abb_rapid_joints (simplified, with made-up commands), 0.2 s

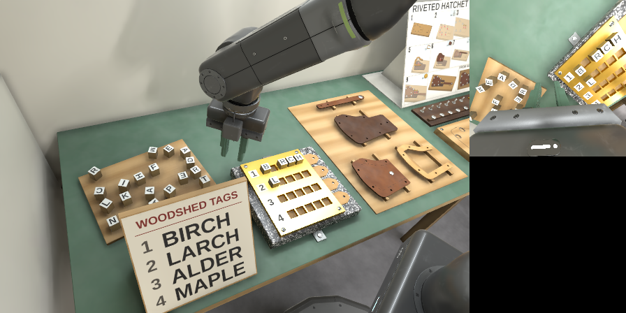R joints -9 43 90 0 47 77, 549 13 83, -1 0 -100, -92 -38 1, 26. Torso joints 481. Base. Camera 300 381 554, 37 -57 -74, -76 -64 10
MoveAbsJ [-9.2,42.9,90.2,0.0,47.2,76.6], v10, fine, tool0;
g_MoveTo 25.8;
Set_torso [480.5];
Set_base [0.0,0.0,0.0];

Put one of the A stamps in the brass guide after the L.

MoveAbsJ [-9.8,47.4,81.2,0.2,51.4,52.8], v300, fine, tool0;
Set_base [-0.1,0.0,0.0];
